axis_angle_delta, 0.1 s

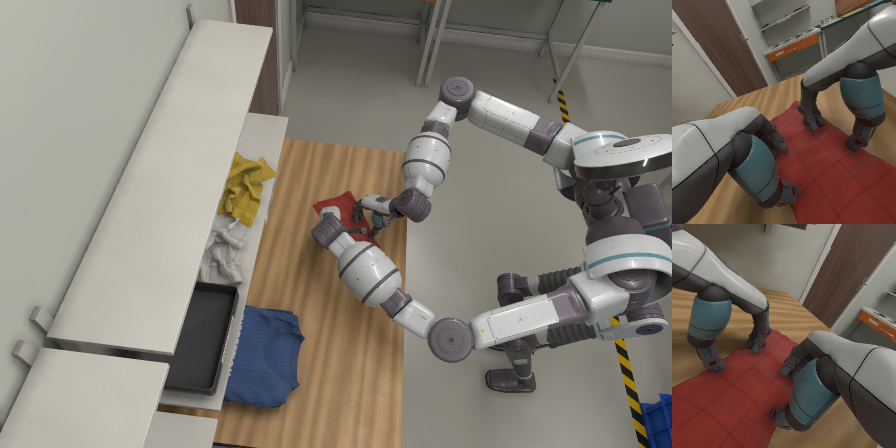R 765 -83 802, 17 8 -98, 66 -75 5, 53, tips 21 21 153, 30 95 154, 6 95 155. L 862 -32 803, -14 -10 -99, -30 95 -5, 54, tips 21 -21 153, 30 -94 155, 5 -95 155. Base. Camera 852 932 2194, 1 -59 -81, -99 -10 7

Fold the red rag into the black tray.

right position: 0.1 0.0 -0.6; rotation: -0.86 -0.46 -0.21 0.6; gripper: 4.1; thumb: 0.1 1.0 -0.1; index: 0.0 -0.6 0.0; middle: 0.0 -0.3 -0.1
left position: 0.1 0.0 -0.4; rotation: -0.95 0.26 0.17 0.3; gripper: 4.1; thumb: 0.1 -1.0 -0.1; index: 0.0 0.6 -0.1; middle: 0.0 0.4 -0.1
base: 0.0 0.0 0.0
